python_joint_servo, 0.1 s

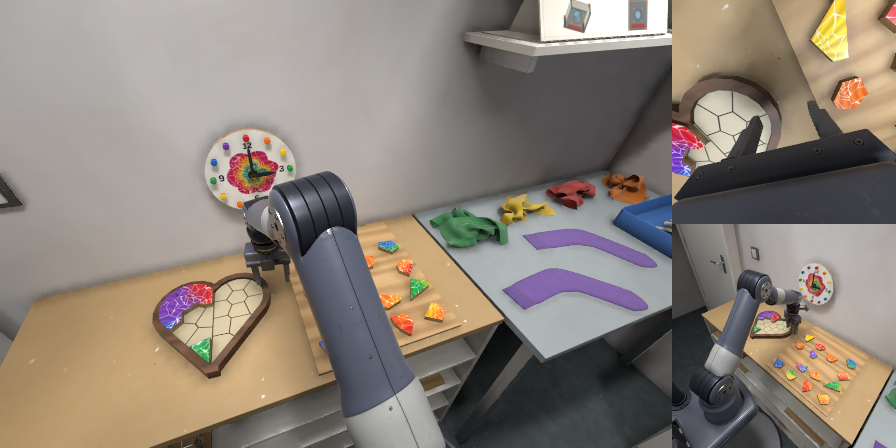R joints -11 52 65 0 63 22, 605 102 69, 0 0 -100, -20 -98 0, 67. Torso joints 472. Base. Camera 22 125 709, 73 -26 -63, -34 -94 0
arm.servo_j([-0.183, 0.910, 1.140, 0.002, 1.093, 0.387])
arm.gripper.move(0.067)
torso.move(0.472)
base.move(0.000, 0.000, 0.000)

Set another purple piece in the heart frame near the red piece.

arm.servo_j([-0.070, 0.862, 1.232, 0.002, 1.051, 0.317])
